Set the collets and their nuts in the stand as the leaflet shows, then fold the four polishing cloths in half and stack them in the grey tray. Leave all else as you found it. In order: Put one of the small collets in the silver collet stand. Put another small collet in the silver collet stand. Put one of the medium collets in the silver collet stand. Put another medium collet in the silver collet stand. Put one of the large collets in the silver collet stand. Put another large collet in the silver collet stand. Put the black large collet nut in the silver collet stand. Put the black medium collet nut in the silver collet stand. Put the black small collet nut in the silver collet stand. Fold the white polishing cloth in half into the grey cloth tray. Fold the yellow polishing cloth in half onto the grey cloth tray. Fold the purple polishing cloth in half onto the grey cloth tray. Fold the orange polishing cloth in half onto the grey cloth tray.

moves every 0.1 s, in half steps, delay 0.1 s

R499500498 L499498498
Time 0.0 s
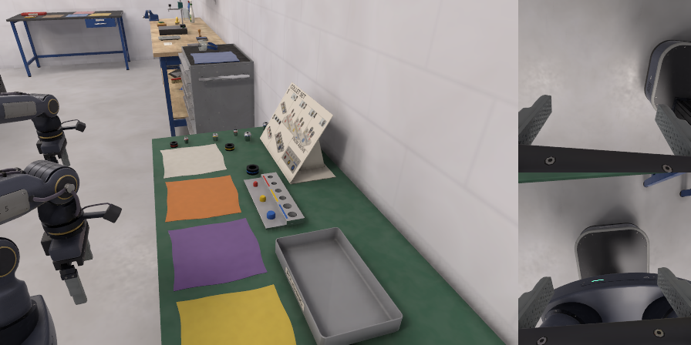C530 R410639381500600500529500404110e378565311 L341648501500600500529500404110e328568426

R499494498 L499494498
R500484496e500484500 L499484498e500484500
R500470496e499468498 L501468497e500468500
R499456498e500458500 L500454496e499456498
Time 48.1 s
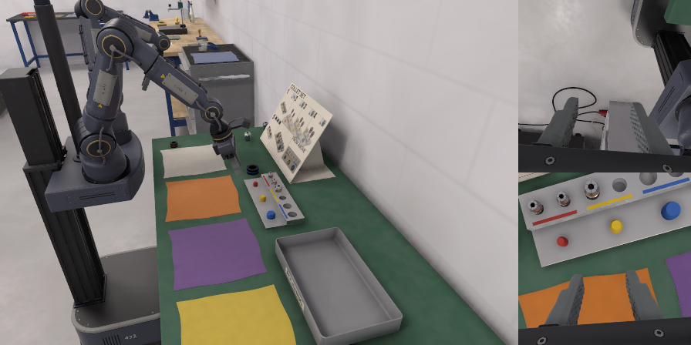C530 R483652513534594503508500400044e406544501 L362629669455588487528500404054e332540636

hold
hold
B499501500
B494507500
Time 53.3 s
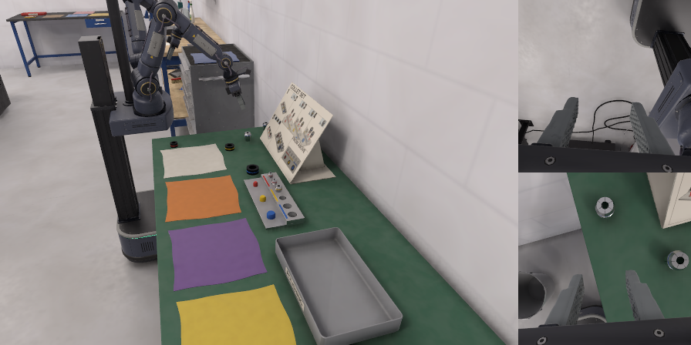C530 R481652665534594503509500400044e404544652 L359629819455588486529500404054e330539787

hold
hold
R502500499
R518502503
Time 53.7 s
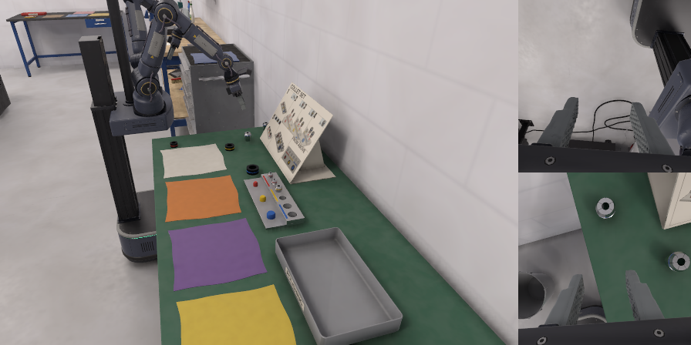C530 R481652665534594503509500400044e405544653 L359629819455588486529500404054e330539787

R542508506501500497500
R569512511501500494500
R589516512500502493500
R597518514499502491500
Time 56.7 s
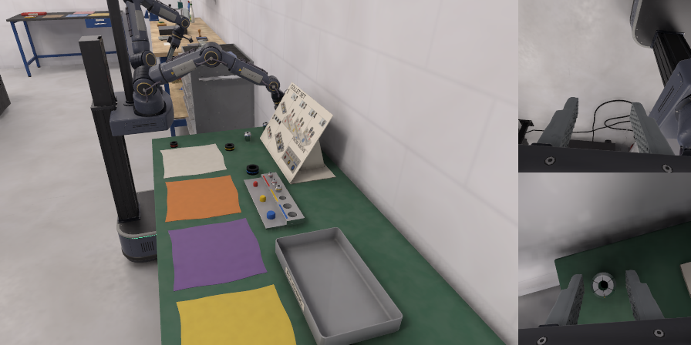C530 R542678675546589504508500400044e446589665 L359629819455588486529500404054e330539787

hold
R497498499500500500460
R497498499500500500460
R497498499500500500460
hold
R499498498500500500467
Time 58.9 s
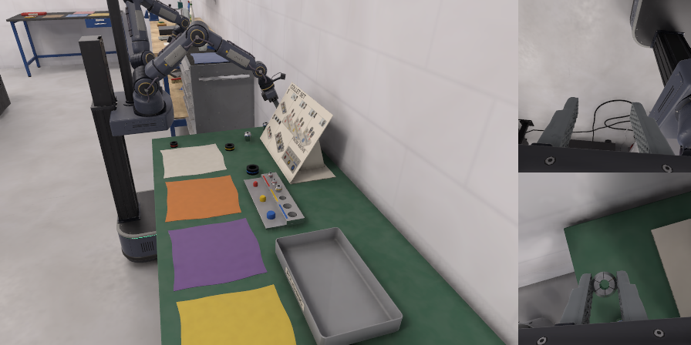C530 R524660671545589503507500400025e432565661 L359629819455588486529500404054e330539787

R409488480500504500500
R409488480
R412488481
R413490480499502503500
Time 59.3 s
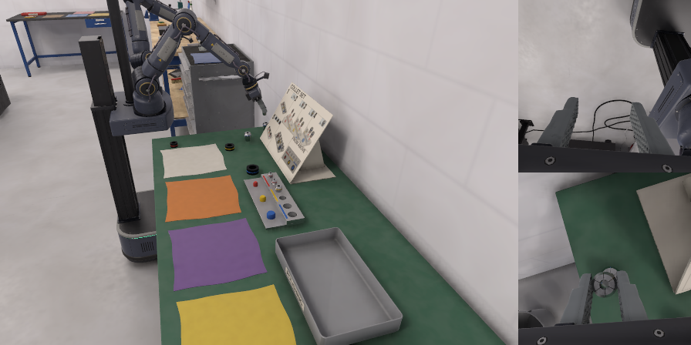C530 R505657667546589502505500400025e420553659 L359629819455588486529500404054e330539787

R417490482
R428492484500502500500
R446494487500502500500
R463496490
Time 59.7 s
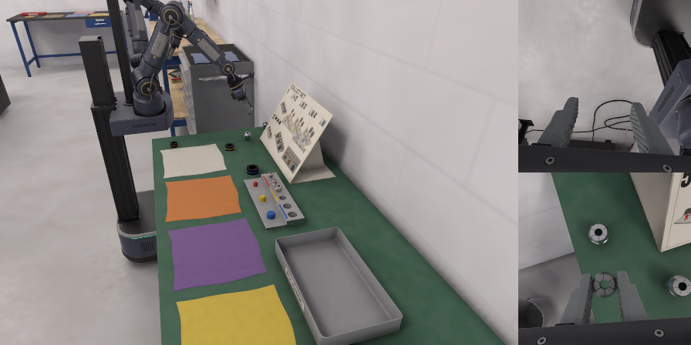C530 R488656663546589501503500400025e408546656 L359629819455588486529500404054e330539787

R481496496
hold
hold
hold
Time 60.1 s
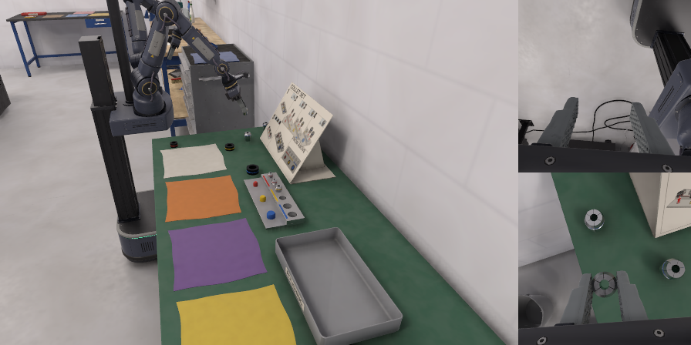C530 R483655662545589501503500400025e405544656 L359629819455588486529500404054e330539787

B497499500
B488497500
R496498498 B476495500
B463492500
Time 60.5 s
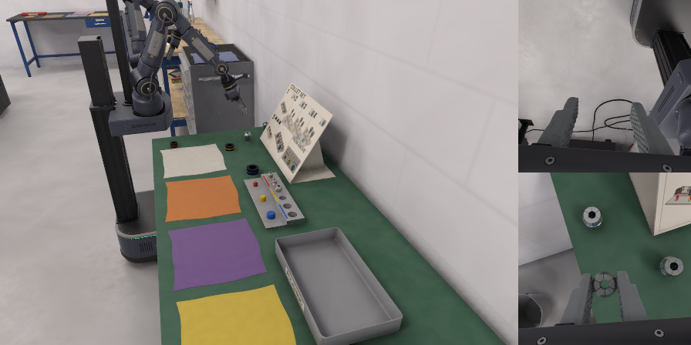C530 R481656661545589501503500400025e404544655 L357629818455588486529500404054e328539786

B452489500
B444487500
B439486500
B437486500
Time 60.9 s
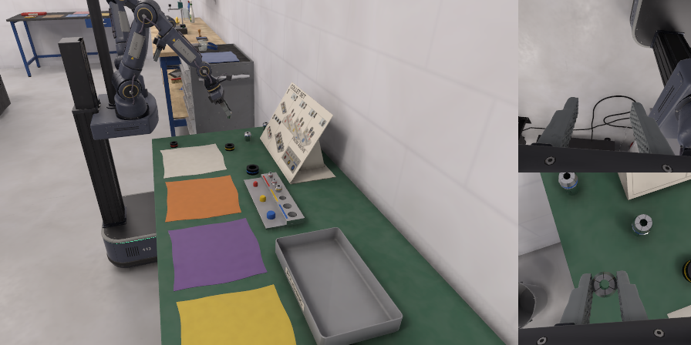C530 R459655648545589501503500400025e381544642 L335629806455588486529500404054e305539773

B437486500
B442487500
B447488500
B457490500
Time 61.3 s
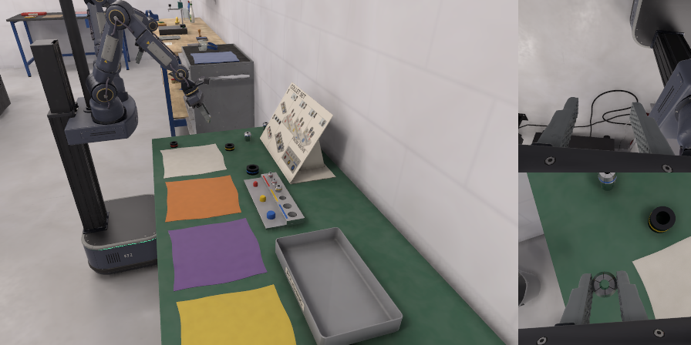C530 R437655636545589501503500400025e359544630 L313629793455588486529500404054e283540761

B468493500
B481496500
B493497500
B499493500
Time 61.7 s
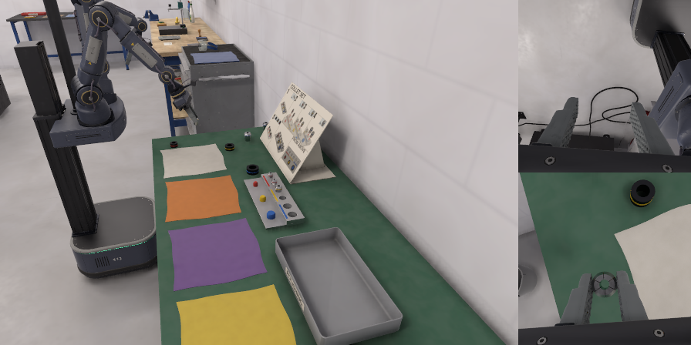C530 R428655631545589501503500400025e351544625 L304629788456589487529500404054e275539756

B501484500
B500474500
B500464500
B500456500
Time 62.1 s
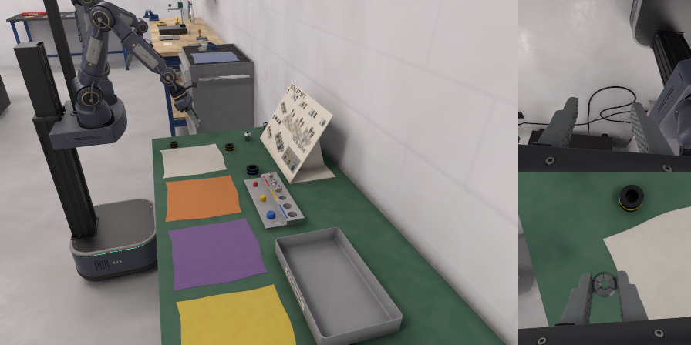C530 R432655622545589501503500400025e354544615 L308629779455588486529500404054e278539747

B500448500
B500442500
B500436500
B500433500
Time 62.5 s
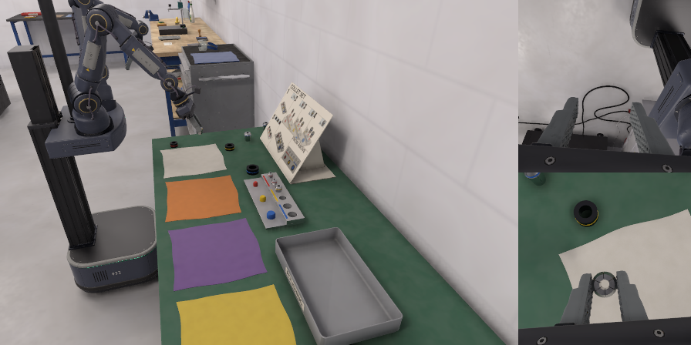C530 R438655599545589501503500400025e360544593 L314629756455588486529500404054e285539724

B499429501
B499430501
B500429500
B500429500
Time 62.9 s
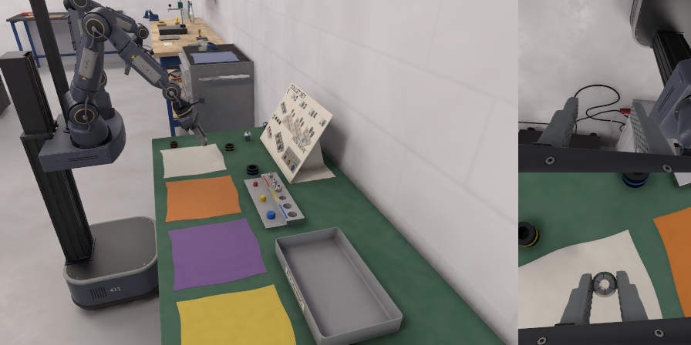C530 R446655574545589501503500400025e367544571 L321629731455588486529500404054e291539703

B500433500
B500437500
B500443500
B499450500
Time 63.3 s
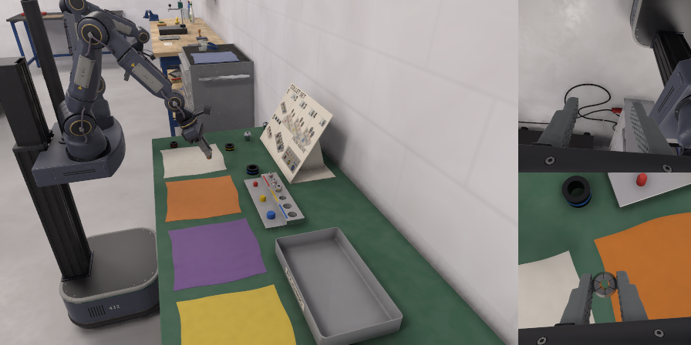C530 R454655548545589501503500400025e375544544 L329629705455588486529500404054e299539675

B500459500
B500467500
B500476500
L498500501 B500487500
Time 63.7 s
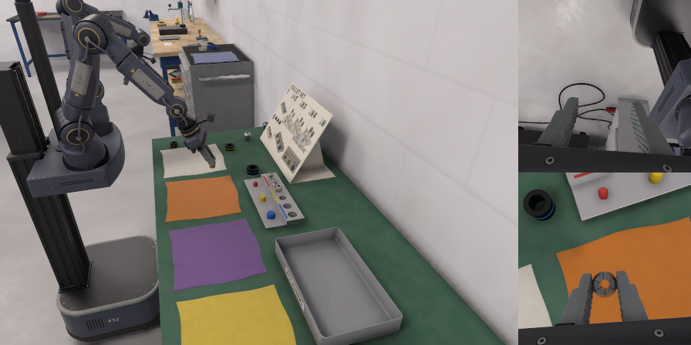C530 R458655532545589501503500400025e380544526 L334629689455588487529500404054e304539658

B502493500
B509490500
B520480500
B530469500
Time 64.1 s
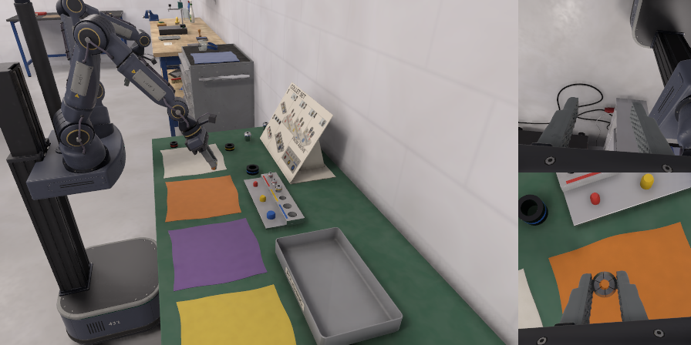C530 R463654528546589501503499400025e386544521 L338629685456589486529500404054e310540652

B535463500
B534464500
B529470500
B518481500
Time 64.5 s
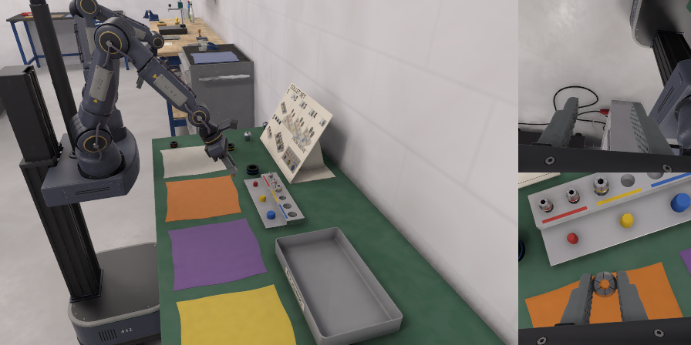C530 R482656517545589501503500400025e403544511 L358629674455588487529500404054e327540642

hold
hold
hold
hold
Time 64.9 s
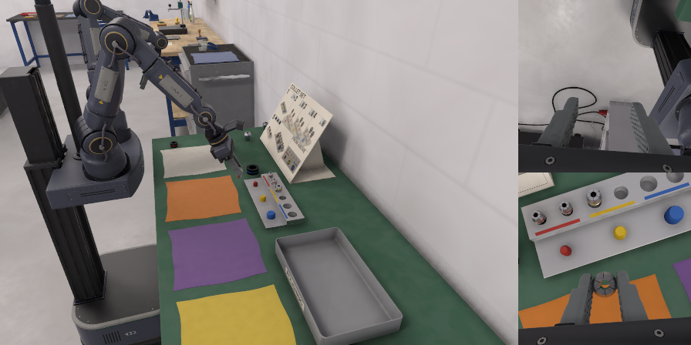C530 R483655516545589501503500400025e405544509 L358629673455588486529500404054e329539640

hold
hold
hold
R503498498 L518504498501500494500
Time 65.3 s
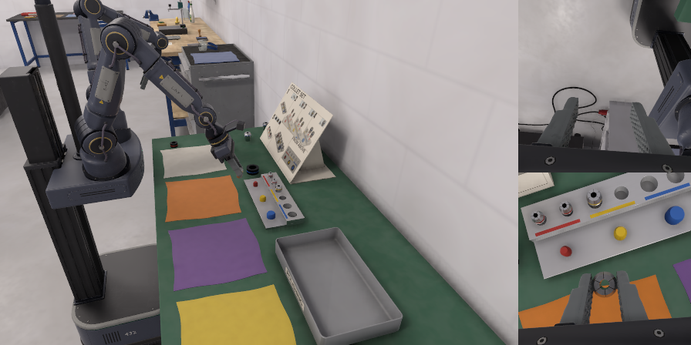C530 R483655516545589501503500400025e405544509 L359629673455588486529500404054e329540641

R509500496 L546510497502500489500
R516502492 L573516496504502483500
R521502489 L592522495506502480500
R524502489 L601524495506502477500
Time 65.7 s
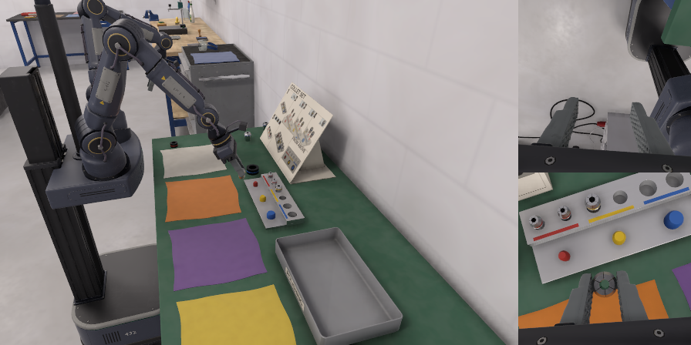C530 R487656515545589501503500400025e408545508 L373632673465593489528500404054e333541646

R524502489 L603524493506502477500
R522502490 L603522493507502474500
R524502489 L603522493507502474500
R524502489 L601522495506502477500
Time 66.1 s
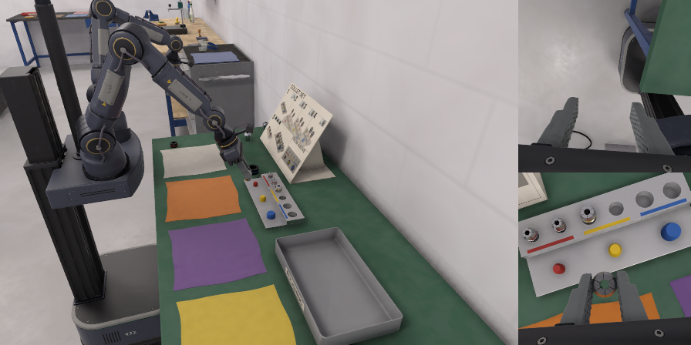C530 R491657513545589501503500400025e410547508 L392637672479598493527499404054e338543651

R524502489 L604522495506502477500
R523500492 L606522494507502474500
R522502490 L604522495507502474500
R524502489 L602520496505502475500
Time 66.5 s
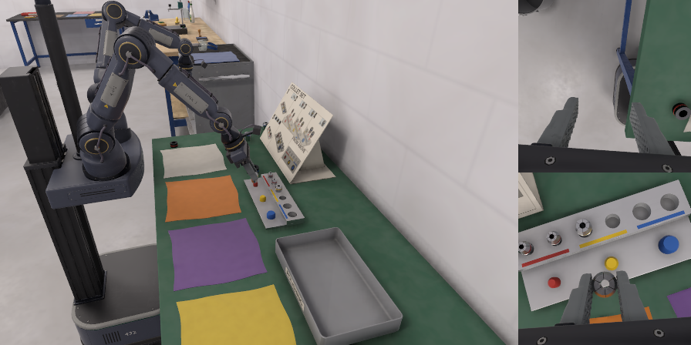C530 R497657511545589501503500400025e415550506 L417642670497600499526500403054e350548658

R524502489 L605520497507502474500e551530527
R524502489 L607520496507502474500
R522502490 L601520495506502477500
R524500489 L601520495506502477500
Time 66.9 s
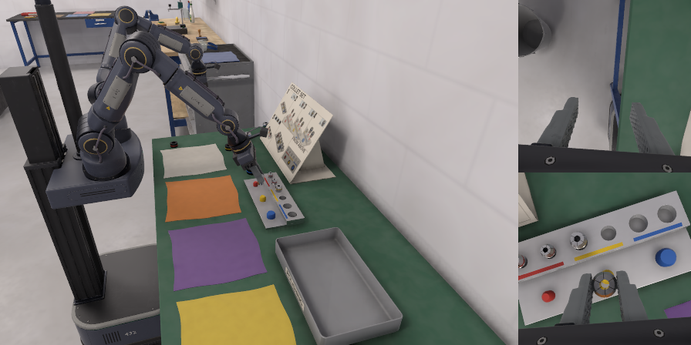C530 R502658509545589501503500400025e418552505 L437646670512599502524499403054e358553662

R523502492 L604522495506502477500
R522504493500502500500 L601524495506502480500
R523504495 L598524494505502482500
R525506494 L598526494504502483500
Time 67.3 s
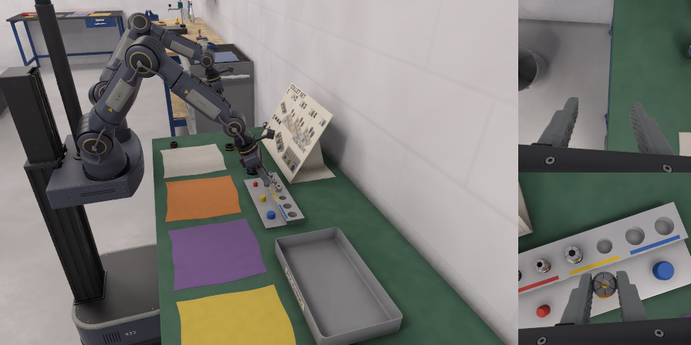C530 R508659508545589501502500400025e422556505 L462652668528596506523500403054e374562664

R523506495 L597528492505502485500
R521506496 L597528492505502485500
R522506498 L596526493503502486500e568560494
R522508498 L598526494503502486500
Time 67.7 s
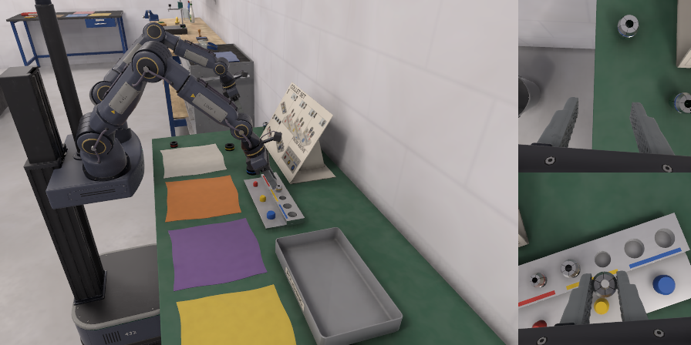C530 R513661507545589501502500400025e425559505 L480657666536593508521500402054e385569663

R521510499 L596526493503502486500
R519510500 L588524493504502488500
R517508501 L575522495504502488500
R513504501 L556516498503502491500
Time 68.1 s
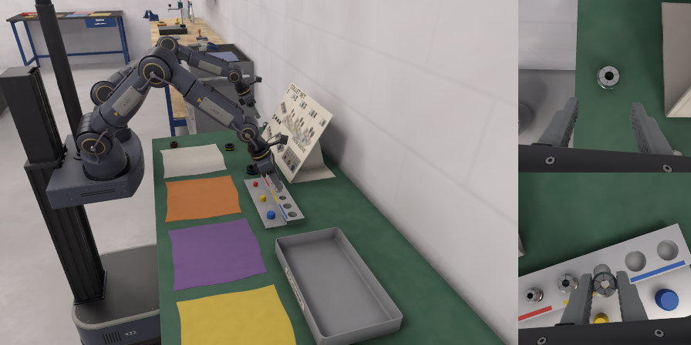C530 R518664507545589501502500400025e428562505 L500663665544589509520500402054e398582659

R507502500 L538508500503500493500
L519502500
hold
hold
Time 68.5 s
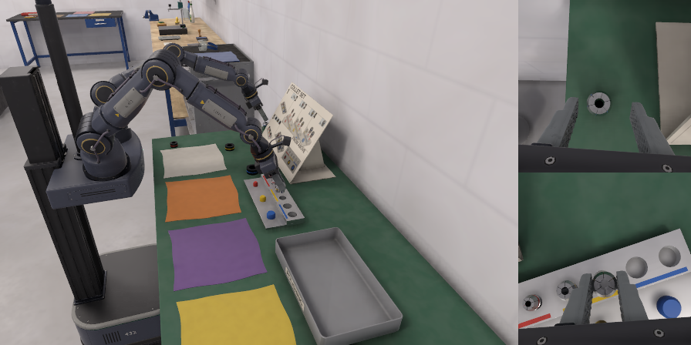C530 R520664507545589501502500400025e430564505 L507665664547588510520500402054e404589656

hold
R498498501
hold
R497498502
R497496502
R498496501
hold
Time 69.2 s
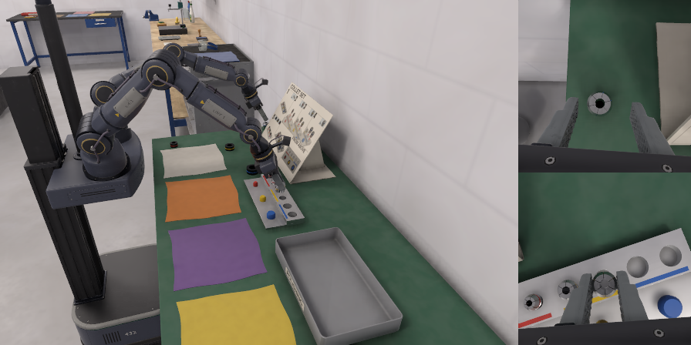C530 R519664507545589501502500400025e430564505 L507665664547588510520500402054e404589656

hold
hold
R498502501
R498504501
R501506502
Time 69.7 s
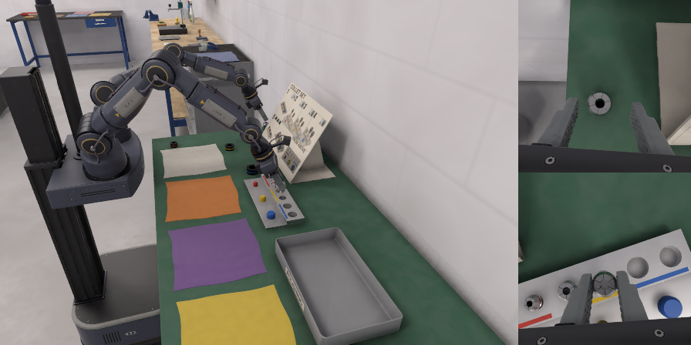C530 R520665507545589501502500400025e431565505 L507665664547588510520500402054e404589656

R501508502
R499510503
R499510503
R501510502
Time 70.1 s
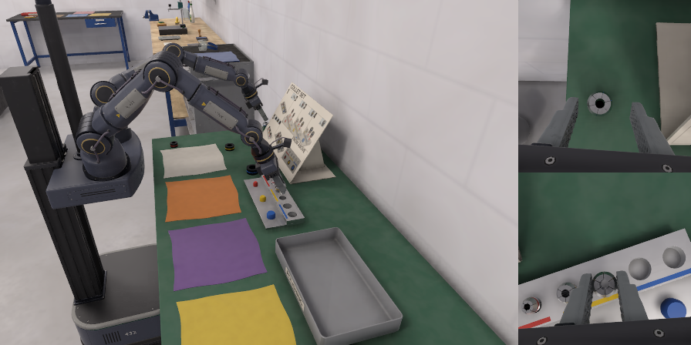C530 R520667507545589501502500400025e432566506 L507665664547588510520500402054e404589656

R501508502501500497500
R501508502
R499508503
R498510501
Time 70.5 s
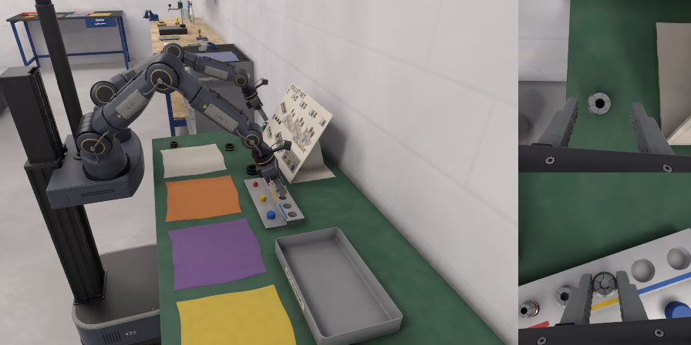C530 R521669508546589501502500400025e433567506 L507665664547588510520500402054e404589656

R497510499
R497510499
R498508501
R498508501
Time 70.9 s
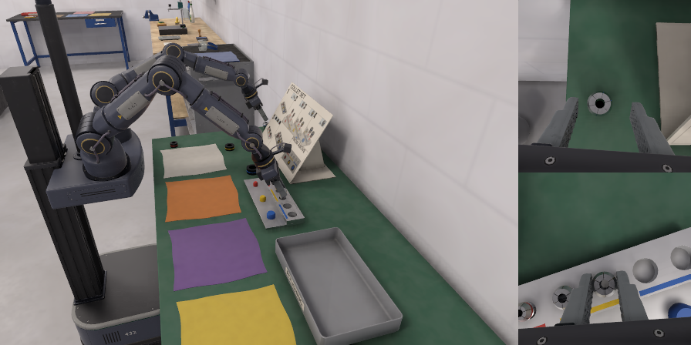C530 R521672508546589501502500400025e434569506 L507665664547588510520500402054e404589656

R499510498
R497510499
R497510499
R497506499
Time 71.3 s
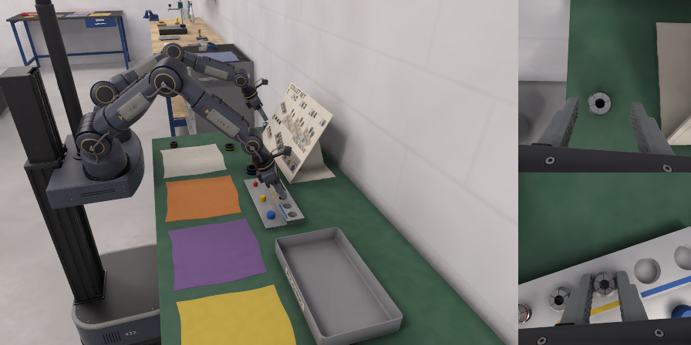C530 R521674508546589501502500400025e435570506 L507665664547588510520500402054e404589656

R497504499
R498502501
R497498499
hold
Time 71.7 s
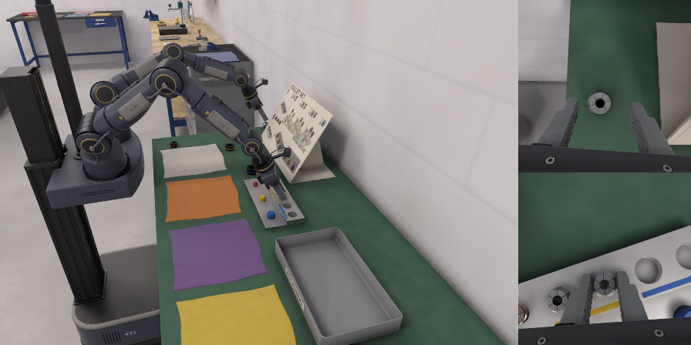C530 R521675508546589501502500400025e435570506 L507665664547588510520500402054e404589656

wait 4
R498498501500500500513
hold
hold
hold
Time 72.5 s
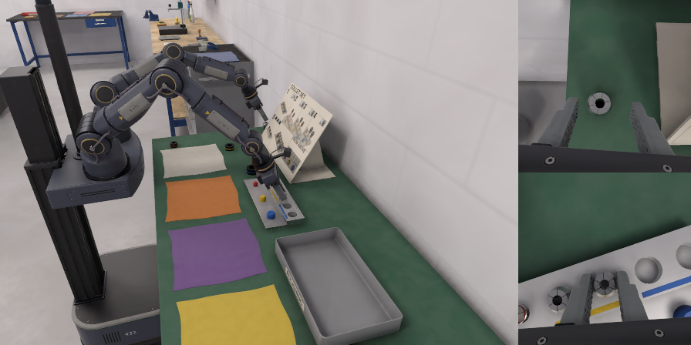C530 R521675508546589501502500400036e435570506 L507665664547588510520500402054e404589656

hold
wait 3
L498506501
L502518503
L503530505
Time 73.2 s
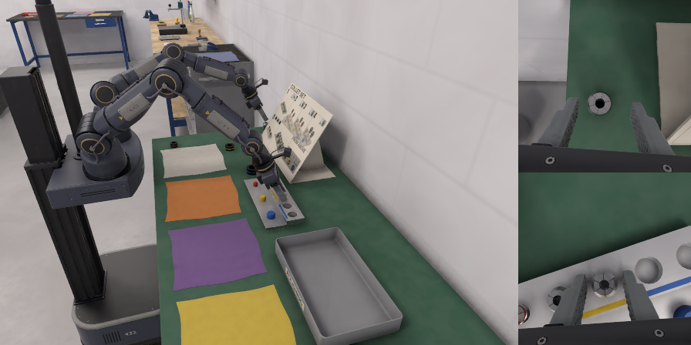C530 R521675508546589501502500400038e435570506 L507666665547588510520500402054e405590656

L506538506
L506536506
L505532504
L502522503
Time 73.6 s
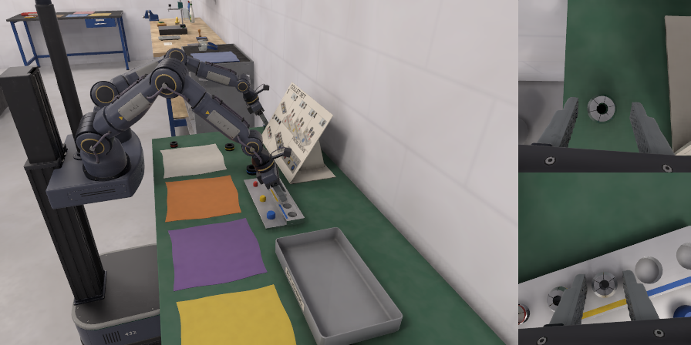C530 R521675508546589501502500400038e435570506 L509674666547588510520500402054e407596656

L499514503
L499506503
hold
hold
